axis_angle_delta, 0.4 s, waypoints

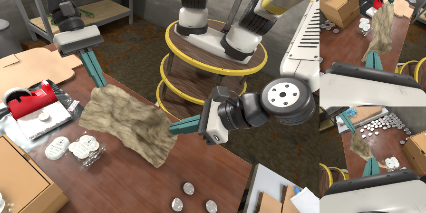R 749 -80 244, 11 66 -74, 99 -16 0, 1. L 703 162 195, 20 -64 -74, -95 -31 0, 2. Camera 974 244 586, -59 -31 -75, -59 80 13

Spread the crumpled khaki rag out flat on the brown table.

right position: 0.0 0.0 0.0; rotation: 0.32 0.50 0.81 0.1; gripper: 0.1
left position: 3.4 5.6 4.1; rotation: 0.01 0.02 -1.00 10.4; gripper: 0.3
